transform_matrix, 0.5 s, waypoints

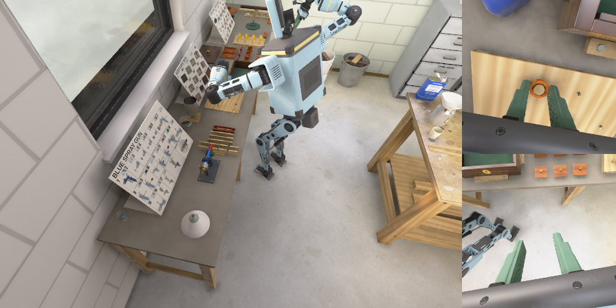R 268 -416 1162, 26 21 -94, 65 -76 1, 40. L 438 201 833, 0 1 -100, -89 -46 0, 27. Base. Camera -654 1340 2079, 40 -45 -79, -74 -67 1
right matrix: 0.717 0.646 0.261 0.268 0.612 -0.763 0.207 -0.416 0.333 0.011 -0.943 1.162; gripper: 0.040
left matrix: 0.456 -0.890 0.000 0.438 -0.890 -0.456 0.006 0.201 -0.005 -0.003 -1.000 0.833; gripper: 0.027
base: 0.000 0.000 0.000

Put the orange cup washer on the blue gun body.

left matrix: 0.512 -0.859 0.000 0.426 -0.859 -0.512 0.006 0.218 -0.005 -0.003 -1.000 0.866; gripper: 0.022
